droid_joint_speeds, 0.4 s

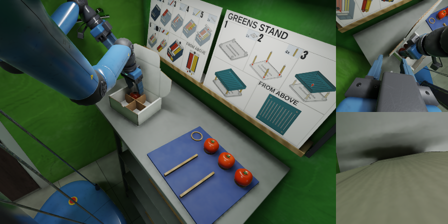R joints -36 26 64 -7 -78 32, 543 86 83, 23 2 -97, 8 -100 0, 58. L joints 14 9 109 33 -99 -54, 546 211 235, 38 -46 -80, -77 -63 0, 50. Torso joints 787. Base. Camera 75 -508 631, 57 46 -68, 68 -73 7

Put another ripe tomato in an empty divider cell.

[0.32, -0.35, 0.64, 0.02, -0.23, -0.22, 0.26, 0.00, 0.00, -0.01, 0.00, 0.00, 0.00, 0.46, 0.000, 0.000, 0.000, 0.000]
